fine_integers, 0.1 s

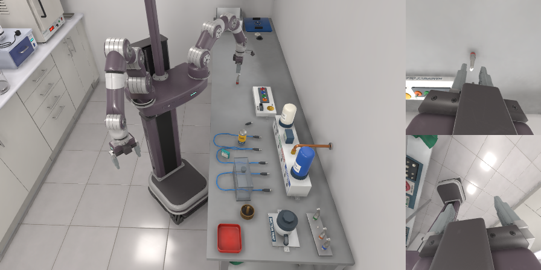R 317 -436 282, 0 0 -100, 0 -100 0, 94. L -44 647 124, 0 -1 -100, -60 80 -1, 31. Base. Camera 1118 -672 1197, -54 45 -71, 65 76 -1
31738,-43610,28244,31416,2,-16,9400,-4449,64741,12414,9974,-29770,118,3127,0,0,0

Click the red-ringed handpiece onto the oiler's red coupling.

31736,-43578,28254,31423,1,-23,9400,-4236,64271,10532,11516,-29201,-64,3127,8,-19,1
